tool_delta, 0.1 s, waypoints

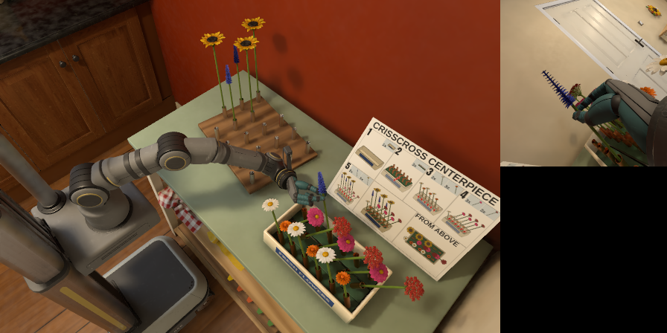R 190 810 479, 92 -20 -35, -38 -17 -91, 0, tips 13 31 105, 14 47 105, 5 36 58. Base. Camera 1017, -1 81 58, 100 1 0

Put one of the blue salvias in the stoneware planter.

R497501502500500500501t501504498i500497499m500500500 B500501500
